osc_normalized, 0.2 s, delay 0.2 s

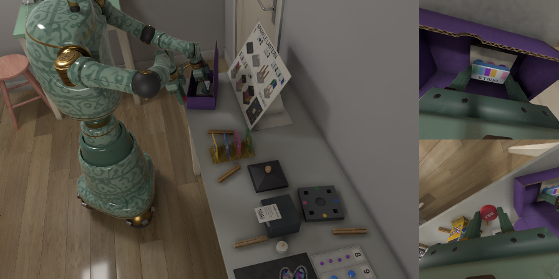R 437 -137 936, 26 -4 -97, 17 98 0, 36. L 553 88 817, 25 -5 -97, 18 98 0, 72. Base. Camera 484 -1363 1986, 3 68 -73, 99 -9 -4

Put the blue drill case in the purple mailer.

[0.000, 0.000, 0.000, 0.000, 0.000, 0.000, 0.41, 0.003, 0.000, -0.007, 0.000, 0.002, 0.013, -0.57, 0.000, 0.000, 0.000]
